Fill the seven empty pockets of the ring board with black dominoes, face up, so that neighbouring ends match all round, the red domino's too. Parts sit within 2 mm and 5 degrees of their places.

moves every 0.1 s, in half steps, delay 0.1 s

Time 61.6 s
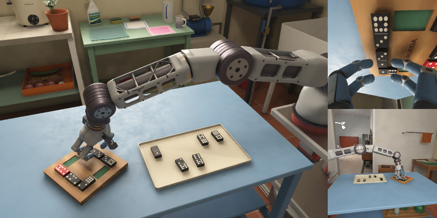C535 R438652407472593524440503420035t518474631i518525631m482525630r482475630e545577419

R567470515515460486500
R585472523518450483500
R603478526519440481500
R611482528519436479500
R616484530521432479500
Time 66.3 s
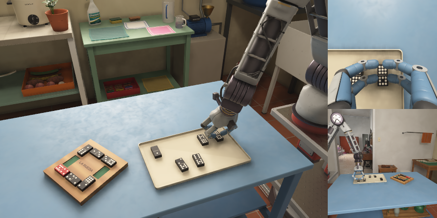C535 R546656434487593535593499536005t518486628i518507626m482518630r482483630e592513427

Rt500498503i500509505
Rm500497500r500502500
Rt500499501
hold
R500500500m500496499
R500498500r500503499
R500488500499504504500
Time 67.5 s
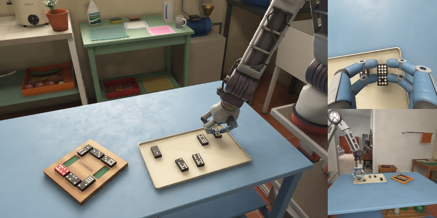C535 R545650432485593534598511515016t518484630i518516631m482517632r482482632e598510429

R471480472481594526500m500495497
R466486468481596526500r500505497
R461490465480596523500r500506497
R455492463480596523500
R447496460481596521500m500494496
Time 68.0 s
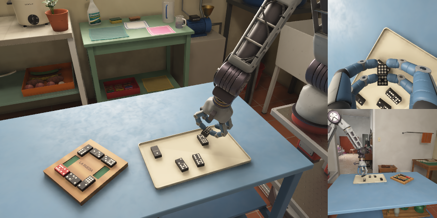C535 R538645425489595528573527438016t518484630i518516631m482517632r482483632e597510429

R440496456481596519500r500506496
R435496454479596519500
R428498454479596519500r500507496
R422500455478596516500m500493497
R416500453477594514500
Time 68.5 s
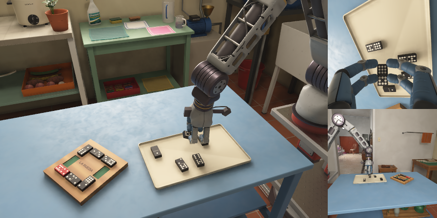C535 R523644414493598519497519402016t518484630i518516631m482517631r482482631e589516426

R410498453477594514500r500508496
R406498454476592511500
R401500454474592509500m500492496
R396500457472590508500
R392502456473590506500r500509496
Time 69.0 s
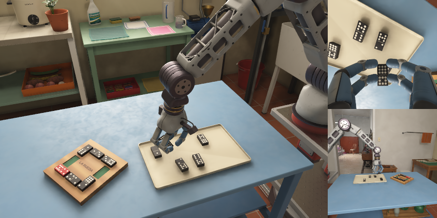C535 R500644401493600504425498434016t518484630i518516631m482517631r482483631e576526424

R389502459471588506500m500491496
R387504460470586503500
R384502463468582502500r500509495
R384506463468578501500r500510495
R387510467467576498500m500490495
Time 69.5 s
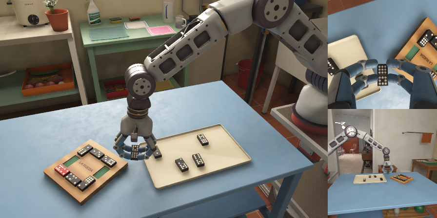C535 R472644390488598487401488506016t518484630i518516631m482517631r482483631e561542423

R396514471469566499500
R413516477473554500500
R436516482479538500500m500489495
R461518490485524500500r500511495
R480514496494512500500
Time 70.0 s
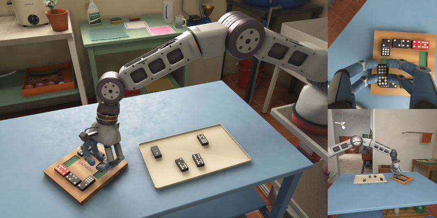C535 R448647382479594472417498556016t518484630i518516631m482517631r482483631e549562423

hold
Rr500511494
Rm500488494r500512494
hold
R500502500
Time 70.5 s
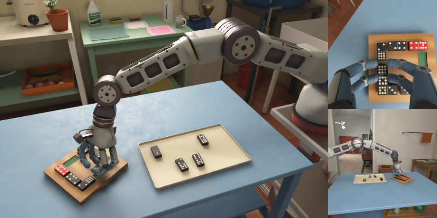C535 R446649382478593471421500561016t518484630i518516631m482517631r482483631e548565423

R501510498498500499500
R503518499m500487494
R503518499498500499500r500513493
R501512498m500487493
R500510500
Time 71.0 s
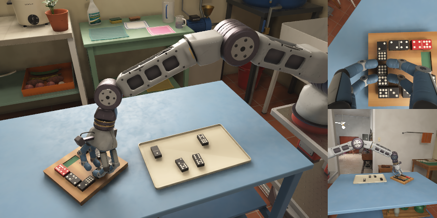C535 R446652381478593470421501561016t518484630i518516631m482517631r482483631e547566423

R500508500t500498500i500502500m500489493r500511493
Rt500494500i500506500m500493494r500507494
Rt500491500i500509500m500497494r500503494
Rm500499495r500502495
Rm500500496r500500496
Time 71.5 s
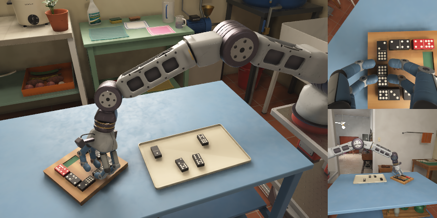C535 R446653381478593469421501561029t518477630i518522631m482518629r482482629e547566423

Rm500501498r500499498
Rm500502500r500498500
Rm500503501r500497501
Rm500505504r500495504
Rm500505504r500495504
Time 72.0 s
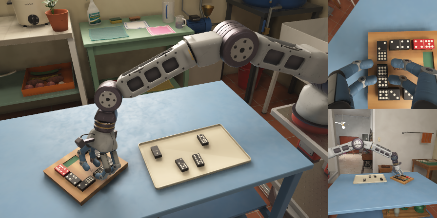C535 R446653381478593469421501561034t518475630i518525631m482520627r482480627e547566423

Rr500496503
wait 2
R502500501
R504498501501498503500t500503500i500498500m500498500r500501500
Rt500507500i500495500m500495500r500505500
Rt500506500
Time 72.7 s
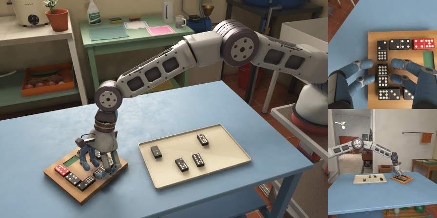C535 R447653382478593470420501560034t518475630i518525631m482524630r482476630e547566423

Ri500495500m500495500r500505500
Rt500502500i500495500m500495500r500505500
hold
Rt500502500i500497500
Rt500498500r500501500
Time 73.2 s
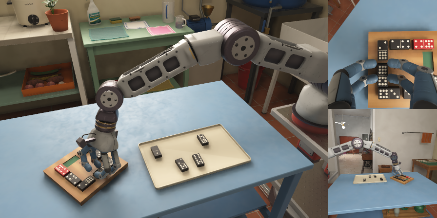C535 R447653382477593470420500560020t518482630i518518631m482518631r482482630e547565423

Rt500500499i500496498m500495498r500504498
Rt500503498i500493496m500492496r500508496
Rt500506497i500491495m500489494r500511495
Rt500504498
Ri500497499m500490495r500510495
Rt500498503i500507504m500498500r500502500
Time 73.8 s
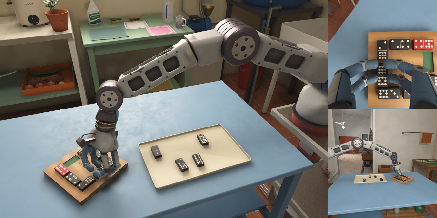C535 R447653382477593470420500560007t518486628i518509626m482517631r482482631e547565423

hold
hold
R500498500r500503500
R500496500m500497499
R500492500r500503499
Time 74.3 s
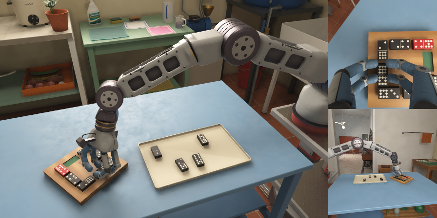C535 R447653382477593470420500560015t518484631i518515630m482517631r482483631e547565423

R498492499
R498492499m500496498r500504498
R500496500
hold
hold
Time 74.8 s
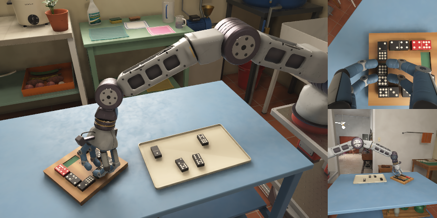C535 R446651382477593470420500560015t518484631i518515630m482518631r482483632e548564423

Rm500495498
Rr500505497
Rm500495497
R499500502496498501500m500494497
R499500502488498505500
R499504502487498507500r500506497
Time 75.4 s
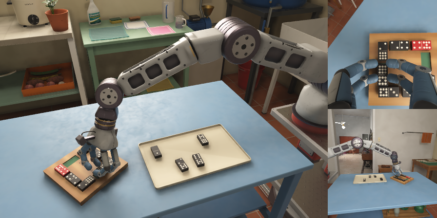C535 R446651382477592468420501559015t518484631i518515630m482517631r482483631e548564424

R502508501492498504500
R500510500m500493497
R499508502m500493496r500506496
R500506500t500496500i500504501m500497497r500503497
Rt500493500i500508501m500501497r500498497
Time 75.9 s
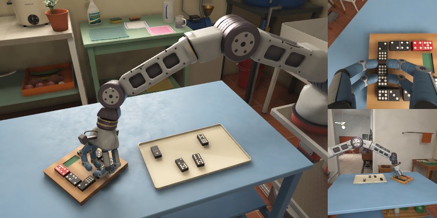C535 R446652382475590463419502559015t518484631i518515630m482517631r482482631e548563425

Rt500492500i500509500m500505497r500496497
Ri500507500m500506498r500494498
Rm500506501r500494501
Rm500504502r500496502
hold
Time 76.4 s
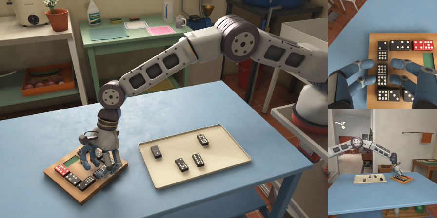C535 R447653382475590463419502559033t518475631i518525631m482523629r482477629e548563425

hold
Rm500501501r500499501
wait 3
R504490501
R510476501499496502500
R532462506499488504500
R556458509501480504500
R588460515501468503500
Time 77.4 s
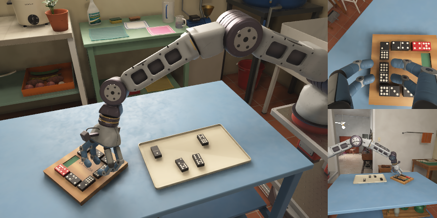C535 R449649382475589462417501556034t518475631i518525631m482525631r482475631e550558426

R608466515499460502500
R622474519497454501500
R628482521496452501500
R631490522494452500500
R631496522489452501500
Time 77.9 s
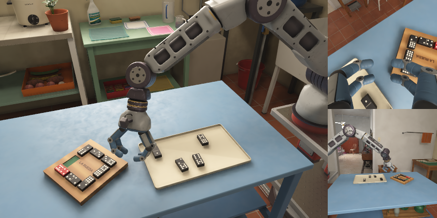C535 R476641386486588455403498526034t518475631i518525631m482525631r482475631e563537431

R631500524484454499500
R630506526478456497500
R628510526475458494500
R622516526471462493500
R604524524471470493500
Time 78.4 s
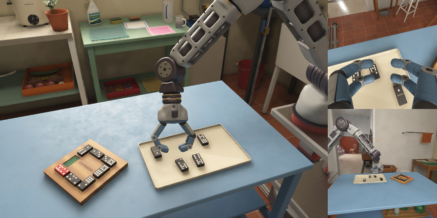C535 R509641392506580440401499488034t518475631i518525631m482525631r482475631e572526439

R582528519473478494500
R551528512482486492500
R527524506490494493500
R510514501
hold
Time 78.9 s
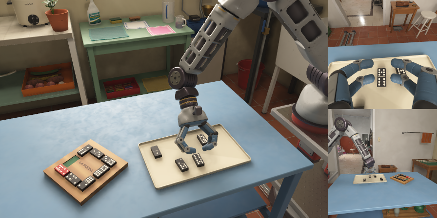C535 R527647396521567429404500472034t518475631i518525631m482525631r482475631e569528444

R500500500500498500500
hold
hold
R499516497
R499530496
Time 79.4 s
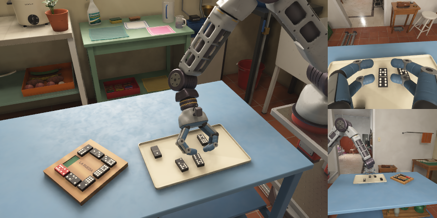C535 R528647396522567429404500471034t518475631i518525631m482525631r482475631e569529444

R499534496
R501524498
R500514500
hold
hold
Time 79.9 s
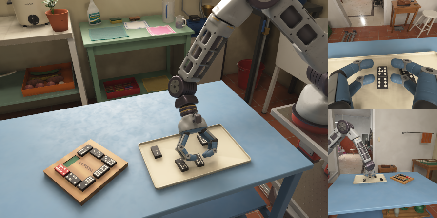C535 R527654395522567429404500471034t518475631i518525631m482525631r482475631e565533443

Rt500502500i500498500m500498500r500502500
Rt500505500i500495500m500495500r500505500
hold
Rt500504500i500495500m500495500r500505500
Ri500495500m500495500r500505500
Rt500502500
